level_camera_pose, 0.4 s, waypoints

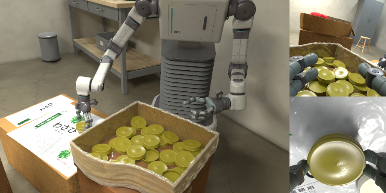R -330 740 1073, -10 99 -10, 67 0 -74, 73, tips 0 -48 145, 12 43 146, -12 43 146. L 199 503 855, -96 0 -27, -27 -17 95, 56, tips 0 37 145, 12 -35 147, -12 -35 147. Camera 1122, 1 46 89, 100 -1 0
R417685518490599490567500426073t500500500i500500500m500500500 L550626464404500473473483595056t500500500i500500500m500500500

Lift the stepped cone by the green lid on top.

R418674515490599490572500430058t500546486i500462491m500462491 Lt500499500i500499500m500499500
